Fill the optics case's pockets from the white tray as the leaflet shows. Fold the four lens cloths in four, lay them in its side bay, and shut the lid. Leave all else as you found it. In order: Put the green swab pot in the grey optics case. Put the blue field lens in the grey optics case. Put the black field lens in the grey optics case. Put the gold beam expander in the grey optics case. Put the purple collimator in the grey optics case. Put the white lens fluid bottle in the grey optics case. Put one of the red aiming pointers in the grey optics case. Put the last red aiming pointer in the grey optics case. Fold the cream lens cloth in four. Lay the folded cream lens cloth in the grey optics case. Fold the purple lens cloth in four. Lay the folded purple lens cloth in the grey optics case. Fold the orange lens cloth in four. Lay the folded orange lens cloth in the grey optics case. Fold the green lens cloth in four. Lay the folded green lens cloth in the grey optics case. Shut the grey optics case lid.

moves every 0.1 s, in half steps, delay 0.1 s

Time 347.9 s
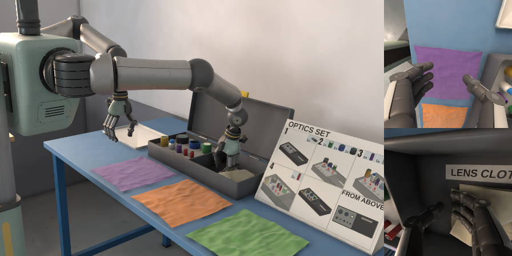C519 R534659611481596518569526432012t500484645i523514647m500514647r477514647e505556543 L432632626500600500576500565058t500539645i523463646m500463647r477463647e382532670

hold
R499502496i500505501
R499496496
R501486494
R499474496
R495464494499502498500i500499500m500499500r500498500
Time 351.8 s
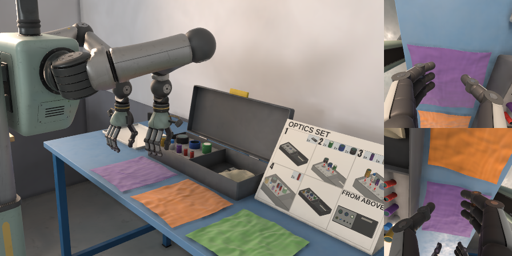C519 R471637596499600499441499419051t500464645i523533647m500534646r477534647e504536540 L434644625498600499576502565052t500535645i523466647m500466647r477466647e386540670

R438530502497532502500 L500514497
R448530502498528501500 L500512497
R464534500498518501500 L498514497
R482536499500506500500 L498514497
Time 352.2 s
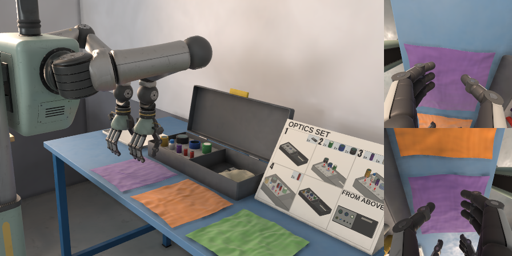C519 R460643597497600498425497433051t500464645i523533647m500534646r477534647e502541546 L434647625498600498576503565052t500535645i523466647m500466647r477466647e387541669

R493532498 L500510497
R499522498 L500506497
hold
R499500498
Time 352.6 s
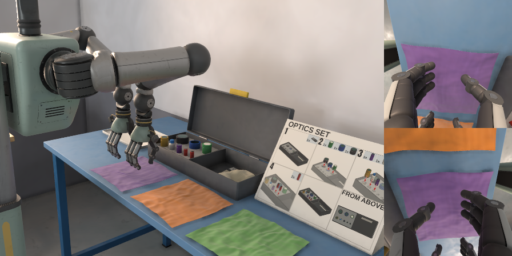C519 R458650597497600498424496436051t500464645i523533647m500534646r477534647e502546549 L434650625498600498576503565052t500535645i523466647m500466647r477466647e388543669

R499498498
hold
R499502498 L499502498
R499510498 L499510498
R499518498 L500518500
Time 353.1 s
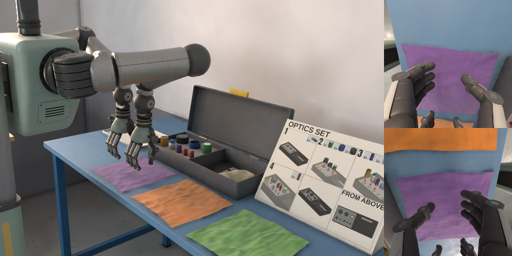C519 R458650597497600498424497435051t500464645i523533647m500534646r477534647e502547549 L434650625498600498576503565052t500535645i523466647m500466647r477466647e388544669

R500526500e498514507 L500528500
R500534500e497514510 L500534500
R500532500e499518506 L500532500
R499528498 L499528498500500500500
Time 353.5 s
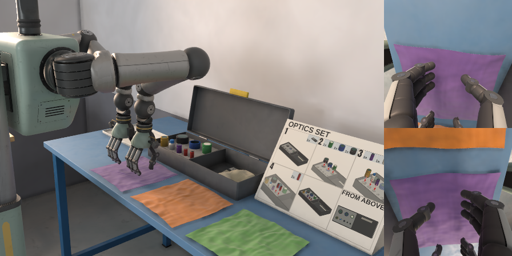C519 R458656597497600498424496435051t500464645i523533647m500534646r477534647e501549550 L435656625498600498576503565052t500535645i523466647m500466647r477466647e389547669

R498524497 L498526497
R500518500 L500518500
R500514500 L499512498
R499506498 L496508498
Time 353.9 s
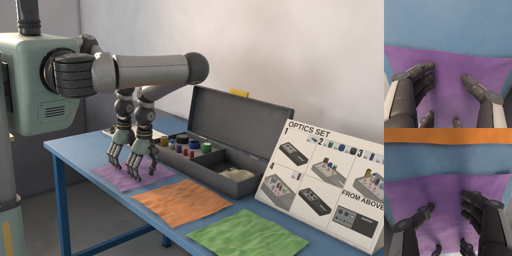C519 R459662597497600498424497435051t500465645i523533647m500534646r477534647e501553551 L435662625498600498576503565051t500535645i523466647m500466647r477466647e390551668

R498506497
hold
Lt500501501
hold
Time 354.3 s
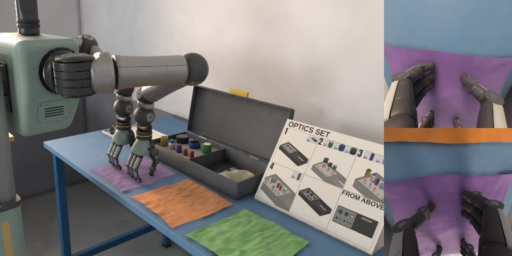C519 R458662597498600499424498435051t500465644i523533647m500533646r477533647e501553551 L435662625499600499576502565051t500535644i523466647m500466647r477466647e390551668

Rt500501501i500498500m500498500r500498500 Lt500499501i500502500m500502500r500502500
Rt500502500m500499500 Lt500497500
Rt500507499i500496499m500497499r500496499 Lt500492499i500504499m500505499r500505499
Rt500501500i500499500m500499500r500499500 Lt500488498i500506499m500507499r500507499
Rt500504500i500498500m500498500r500498500 Lt500488498i500506499
Rt500500501 Lt500490498i500506499m500506499r500506499
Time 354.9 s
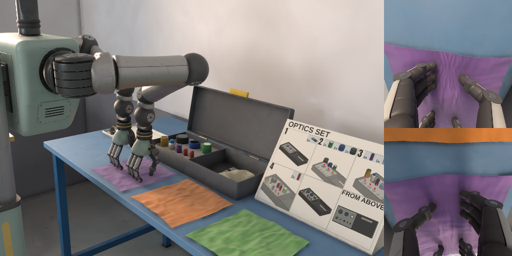C519 R459662598498600499424498435046t500467644i523531646m500532646r477531646e501553551 L435662625499600498576502565039t500528643i523471646m500471646r477471646e390551668

Rt500501500m500499500r500499500 Lt500495500i500505500m500504500r500504500
Rt500506500i500497500m500497500r500497500 Lt500499501
Rt500500501i500499500m500500501r500499500 Lt500502502
Rt500504500i500498500m500498500r500498500 Li500501501
Rt500500501m500499500 Lt500503502i500500501
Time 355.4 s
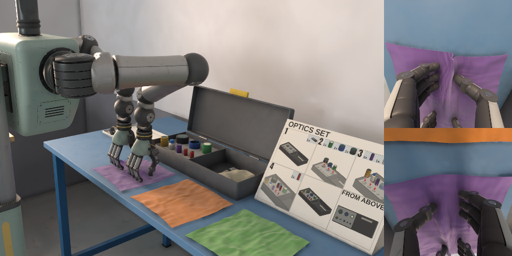C519 R458662597498600499424498435041t500470644i523528646m500529646r477528646e501553551 L435662625498600498576503565029t500522643i523476646m500475646r477475646e390551668

Lt500505502i500498501m500498501r500498501
Rt500505500i500497500m500497500r500497500 Lt500507502i500497501m500497501r500497501
Rt500500501i500499500m500499500r500500501 Lt500508502r500497501
Rt500504500i500498500m500497500r500498500 Lt500509502i500496500m500497500r500497500
Rt500500501i500501500m500500501r500501500 Lt500509502i500496500
Rm500500501 Lt500509502m500498500r500498500
Ri500500501m500499500r500499500 Lt500507502m500499500r500499500
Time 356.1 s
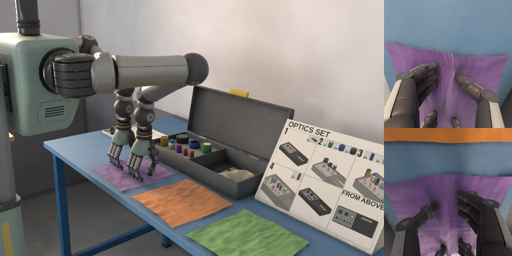C519 R459662597498600499424498435038t500471644i523526646m500527647r477527647e501553551 L435662625498600498576503565034t500525643i523473646m500473646r477473647e390551668

Ri500499500r500499500 Lt500503501
Rt500504499i500497499m500497499r500497499 Lt500497501i500503500m500503500r500503500
Rt500501500i500499500m500499500r500499500 Lt500493499i500505499m500505499r500505499
Rt500502500i500499500m500498500r500499500 Lt500491498i500506499m500506499r500506499
Rt500505500i500497500m500497500r500498500 L496506498t500491498i500506499m500506499r500506499
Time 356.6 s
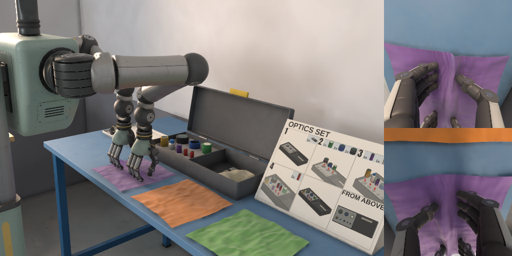C519 R459662598498600499424498435035t500472644i523525646m500525647r477525646e501553551 L435662625498600498576502565032t500524643i523474646m500474646r477474646e390551668

Rt500502501i500498500m500498500 Lt500493498i500505499m500505499r500505499
Rt500501500r500499500 Lt500495500i500504500m500504500r500504500
Rt500505499i500497499m500496499r500496499 Lt500499500
Rt500499500i500499500m500499500r500500501 Lt500501502i500501501m500501501r500501501
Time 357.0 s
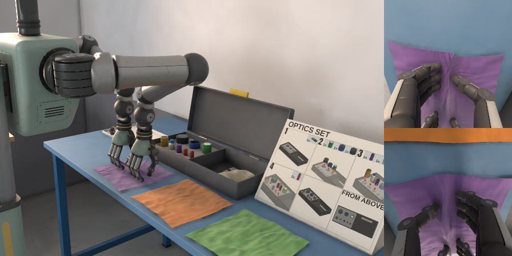C519 R458662597498600499424498435031t500475644i523523646m500523647r477524646e501553551 L435662625498600498576503565017t500515641i523479645m500480645r477480645e390551668

Rt500502500i500498500m500498500r500499500 Li500501501
Rt500499501 Lt500502502i500500501
Rt500498501i500501500
Rt500503500i500498500m500498500r500497500 Lt500503502
Rt500508499i500496499m500496499r500495499 Lt500504502
Rt500501501i500499500m500501500r500499500
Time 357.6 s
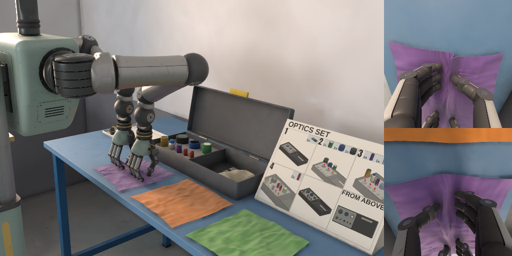C519 R458662597498600498424497435024t500478643i523520646m500520646r477521646e501553551 L435662625498600498576503565016t500515643i523480646m500481646r477481646e390551668

Rt500500501i500499500m500498500r500499500
Rt500496502i500501501m500501501r500501501
Rt500497501 Lt500502501i500501500m500501500r500501500
Rt500501501i500499500m500499500r500499500
Rt500506499i500496499m500496499r500496499
Rt500510497i500494498m500494498r500494498 Lr500501500
Rt500509497i500494498m500494498r500494498 Lt500499500i500503500m500503500r500503500
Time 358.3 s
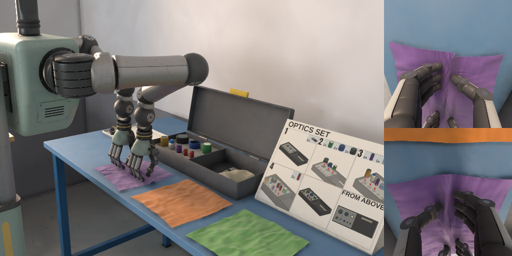C519 R458662597498600498424497435017t500482643i523518646m500517646r477519646e501554551 L435662625498600498576503565016t500515643i523481646m500481646r477482646e390551668

Rt500507498i500495499r500495499 Lt500495498i500505499m500505499r500505499
Rm500497500 Lt500494498i500505499m500505499
Rt500503500i500497500m500497500r500497500 Lt500494498i500504499m500504499r500504499
Rt500503500m500497500r500497500 Li500503500
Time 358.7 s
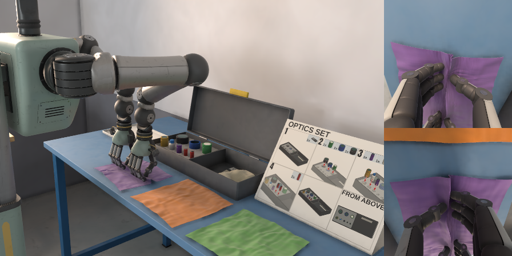C519 R458663597497600498424497435004t500490641i523513645m500512645r477513645e501554551 L435662625497600498576503565007t500511641i523485645m500486645r477486645e390551668

Rt500503500i500497500m500497500r500497500 Lt500497500m500502500r500503500
R500498500 L497500500i500502500m500502500
Rt500503500i500497500m500497500r500497500 Lt500498500i500502500m500502500r500502500
R499498498i500497500 Lt500497499i500502500m500503500r500502500
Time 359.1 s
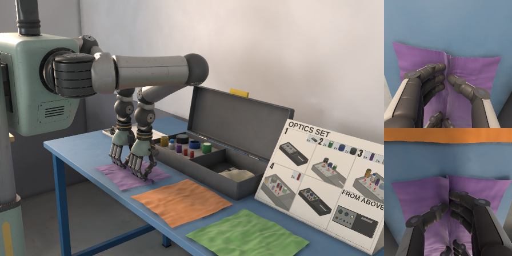C519 R458662597497600498424497435001t500492641i523510645m500510645r477510645e501554551 L435662625497600498576504565003t500508641i523488644m500488645r477488645e390551668

Rt500503499m500496499r500498500 Li500502500r500502500
Rt500504499i500497500m500495499r500498500 L499498498t500497499i500502500r500502500
Rr500498500 Lm500503500
R499498498t500505499 Lt500497499i500502500
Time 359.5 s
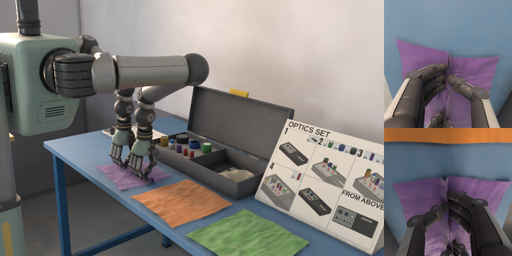C519 R459662597497600498424497435000t500493642i523506645m500510646r477507645e501553551 L435662625498600498576503565000t500507641i523490644m500489645r477490645e390551668

Rt500505498i500498499m500494498r500498499 Lm500503499r500502500
Rt500505498 Lt500497499
Rt500505498m500493498r500498500 Lt500496499m500504499
Ri500499500 Li500501500
Li500502500r500501500
Rt500505498i500499500 Lt500496499
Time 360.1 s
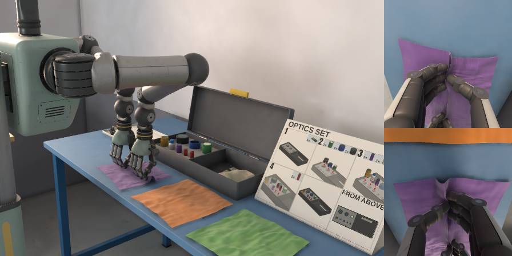C519 R458662597497600498424497435000t500494642i523505644m500511647r477505645e501553551 L435662625498600498576503565000t500506642i523491645m500488646r477492645e390551668

Rr500499500 Lm500505499r500502500
Ri500499500
Rt500505498m500492497 Lt500495498i500502499
Ri500499500 Lm500506498r500502499
R499502498
Ri500499500
Li500502500
hold
Rr500499500
R499500498502500499500t500504499m500493498r500499500 L497500500t500496499i500501500m500505499r500501500
R496496498506500495500t500500501i500503501m500495499r500502501 L497496500503500498500t500497500m500504499
R495494496505500494500t500493503i500508502m500501500r500508502 L499494498t500499500i500499500r500499500
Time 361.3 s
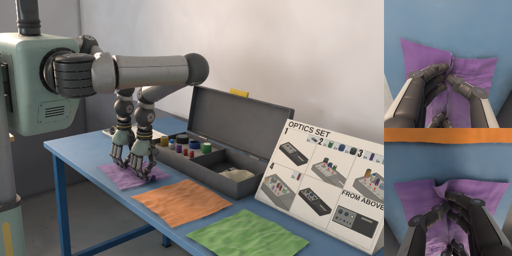C519 R458662597498600499424498435000t500494642i523504645m500511647r477504645e501553551 L435662625498600498576503565000t500506642i523492645m500489646r477492645e390551668

R495494494i500506502m500499500r500506502 L499494498t500502501i500499501m500503500r500499501
R495496496t500492502i500507501m500503499r500507501 L499496498502500499500t500508502i500494501m500498500r500494501
R495498496i500503501m500502500r500503501 Li500496501m500499500r500496501
R495498496t500496500i500504500m500503500r500503500 L499498498t500508502i500495501m500497500r500495501
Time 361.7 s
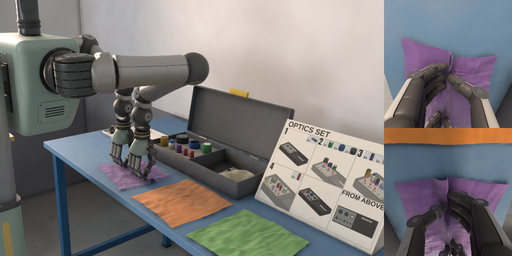C519 R458661596500600500424501435007t500487645i523511646m500512646r477511647e501553551 L435661625499600500576501565005t500511644i523488646m500488647r477489646e390551668

R496498495t500497500i500502500r500502500
R495498496t500497500i500503500m500503500r500503500 Lt500505500i500497500m500497500r500496500
R495498496t500494500i500506500m500506500r500506500 Lt500507500i500494500m500494500r500494500
R495498496t500494500i500506500m500506500r500507500 Li500494500m500494500r500494500
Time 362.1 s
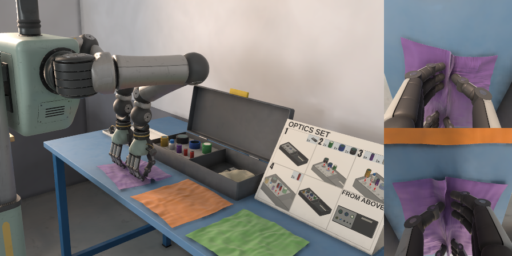C519 R457661596500600500424501435014t500483645i523515646m500515647r477515647e501553551 L435661625499600500576501565015t500517645i523485647m500485647r477484646e390550668

Ri500505500m500505500r500505500
R499500498
hold
hold
R500502500t500498500i500502500m500502500r500502500 L499500498
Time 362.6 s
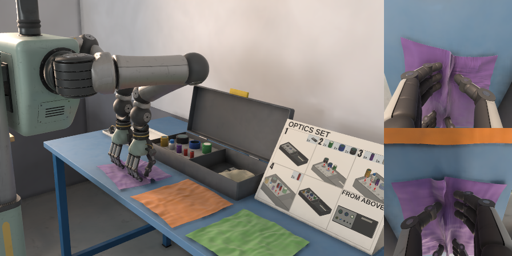C519 R457661596500600500424501435023t500479645i523520647m500520647r477520647e501553551 L435661625499600500576501565023t500521645i523480647m500480647r477480647e390550668

R501504502 L499504498
R500506500498500501500t500498500r500502500 L499506498
R500506500 L497504500
Rm500501500 L497504500
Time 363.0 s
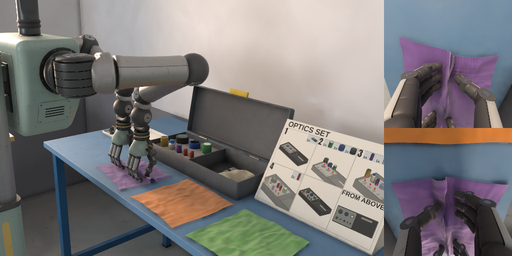C519 R457662596500600500424500435026t500477645i523521646m500521647r477521647e501554551 L435662625499600500576501565023t500521645i523480647m500480647r477480647e390551668

R499504498i500501500
Rr500501500
Lt500501501
Li500501500
Rt500501500 Lt500500501m500501500r500501500
R500504500t500505499i500498500m500498500r500498500 Lt500495499i500503499m500503499r500503499
Rt500509497i500495499m500495499r500495499 Lt500491497i500505498m500506498r500506498
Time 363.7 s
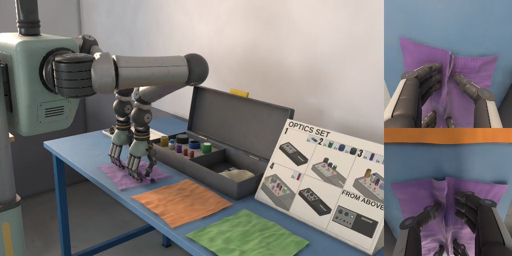C519 R457662596500600500424500435025t500478645i523521646m500521646r477521646e501554551 L435662625499600500576501565021t500520645i523481646m500481646r477481646e390551668

R500504500t500511497i500494499m500494499r500494499 Lt500489496i500506498m500506498r500507498
Rt500509497i500495499m500495499r500494499 Li500505499m500505499
R503502500t500507498i500496499m500496499 Li500504500
Rt500505499i500496500m500496500r500496500 Lt500496499i500503500m500503500r500503500
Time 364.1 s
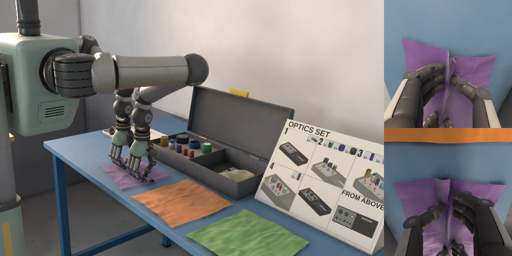C519 R458662596500600500424499435009t500488641i523515645m500515645r477515645e501554551 L435662625499600500576501565005t500510641i523487645m500487645r477487645e390551668

Li500503500
R500500500t500503500i500497500m500497500r500497500 Lt500497500m500503500r500502500
Rt500503500i500497500m500497500r500497500 Li500502500r500502500
R501500502t500503499m500497499r500497499 Lt500497500i500502500m500503500r500502500
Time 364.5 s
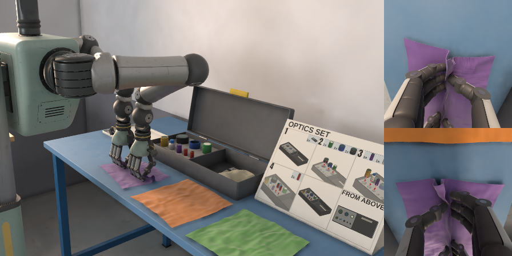C519 R458662597500600500424499435002t500492641i523512645m500512645r477511645e501554551 L435662625499600500576501565001t500508641i523489645m500489645r477490645e390551668

Rt500503500i500497500m500497500r500497500 Li500503500r500503500
R501498502 L499498498t500497499m500504499
Rt500503499i500498500m500497500r500498500 Lt500496499i500503499
R500498500t500504499i500497500m500496499r500498500 Lm500505499r500502500
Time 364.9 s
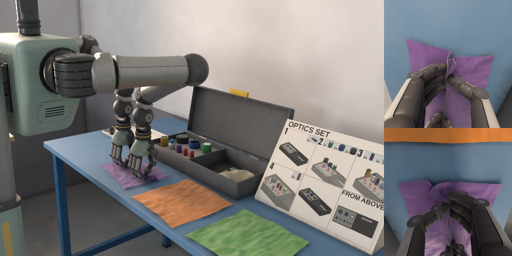C519 R458662597500600500424500435000t500493642i523509645m500511645r477509645e501554551 L435662625499600500576501565001t500507642i523491645m500489645r477492645e390551668

Rr500498500
Rt500504499m500495499 Lt500495499i500503500
Rt500505498i500498499r500498499 Lt500495498r500502499
Rm500494498 Lm500506498
Rm500494498r500498499 Lt500494498i500503499r500503499
hold
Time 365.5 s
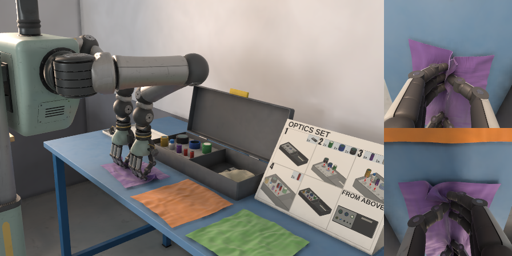C519 R458662597500600500424500435000t500494642i523506644m500511646r477506644e501554551 L435662625499600500576501565001t500507642i523492646m500489646r477493645e390551668

Ri500499500r500499500
Li500503499m500507498
hold
R499496498 L499498498i500504499
R499490498 L499492498
R499482498t500506498r500499500 L497482500
R499474498 L497474500t500493497r500503499
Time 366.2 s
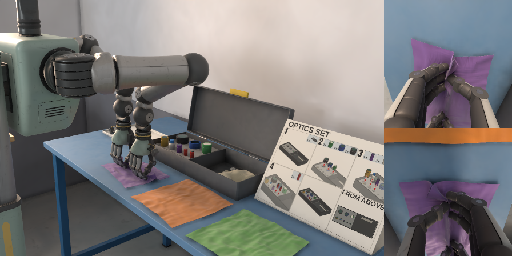C519 R458661597500600500424500435000t500494642i523506644m500511646r477506644e501552551 L435661625499600500576501565001t500507643i523494646m500489647r477493645e390550668

R499468498 L499468498m500508497
R500466500i500499500m500493498r500499500 L500466500500500497500
R503468500 L500468500
R501468502 L501468502e497474500
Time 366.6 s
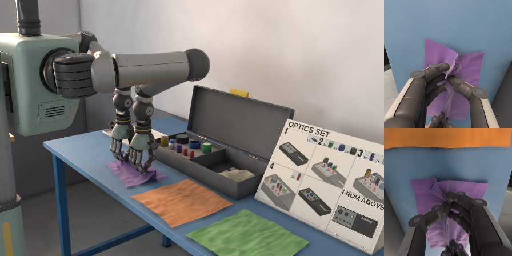C519 R459655597500600500424500435000t500494643i523506644m500511646r477505645e502549550 L435655625500600500576500565001t500507643i523494645m500488647r477494645e389547669

R502468503t500506497i500499500m500492498r500498500 L504468502
R505468504 L505470504
R506470505 L506470505
R509470508t500507497i500499500 L509470508
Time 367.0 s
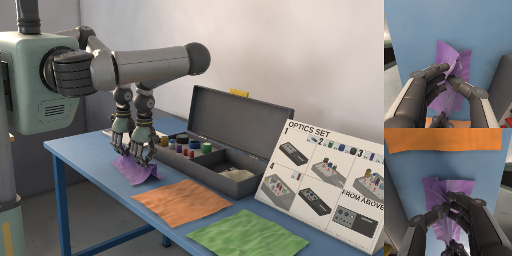C519 R460648598500600500424500435000t500494643i523505644m500511647r477504645e502545548 L436649626500600500576500565001t500507643i523494645m500488647r477494645e388542669

R511472507 L510472510
R513474510m500492497 L511474511
R514478512i500499500 L513476510
R515478513 L515478513
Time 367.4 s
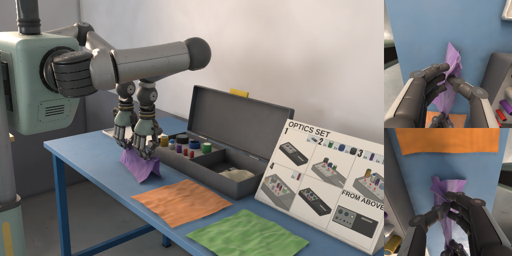C519 R463642601500600500424500435000t500494643i523504644m500511647r477504645e502540547 L439642628500600500576500565001t500507643i523494645m500488647r477494645e387537669

R515478513m500491497e496482501 L517480515
R517482515r500498499 L518482517
R517486515 L517484515
R514488512 L514488512
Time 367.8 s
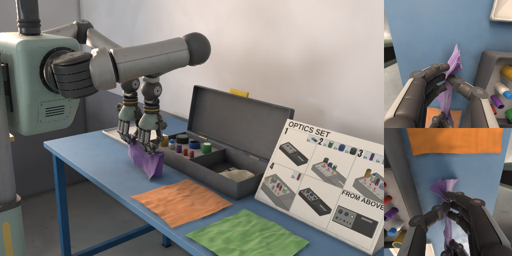C519 R466638603500600500424500435000t500494643i523503644m500511647r477504645e502537547 L442638631500600499576500565001t500507643i523494645m500488647r477494645e387536668

R511492507 L509494508
L502496503
hold
hold
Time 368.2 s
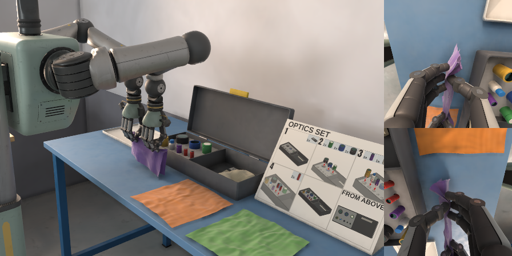C519 R469637606500600500424499435000t500494643i523503644m500511647r477503645e501537547 L445637633500600499576500565001t500507643i523494645m500488647r477494645e387535668

hold
hold
hold
hold
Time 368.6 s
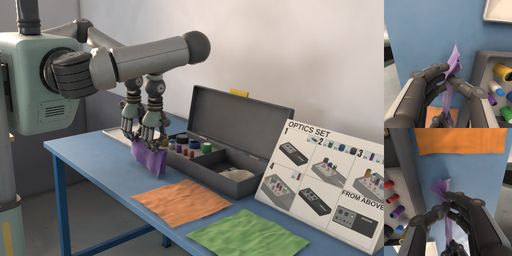C519 R468637606500600500424500435000t500494643i523503644m500511647r477503645e501537547 L445637633500600500576500565001t500507643i523494645m500488647r477494645e387535668

hold
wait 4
R494504495 L494504495
R490510490 L490510490
R485514487 L485514487
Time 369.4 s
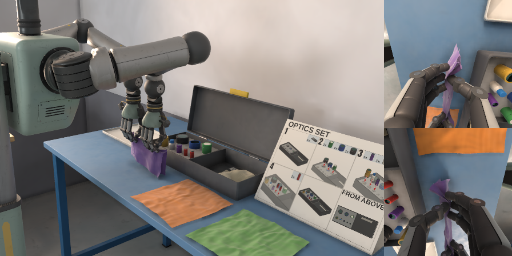C519 R468638605500600500424500435000t500494643i523503644m500511647r477503645e502537547 L444638632500600499576500565001t500507643i523494645m500488647r477494645e387536668

R479516483 L481516485
R478518482502500499500 L478518482502500499500
R477518480503500498500 L477520480503500498500
R477518480505500496500 L477518480505500496500e501506502
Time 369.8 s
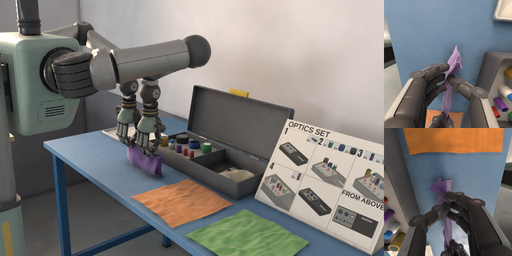C519 R463642601501600501424501435000t500494643i523503644m500511647r477503645e502540547 L440642629501600501576499565001t500507643i523494645m500488647r477494645e387538669

R477518480504500495500 L477516480504500495500e502504499
R478518482504500495500 L478516482504500495500
R478516482505500494500 L478518482504500495500
R477516480505500494500 L477518480505500494500
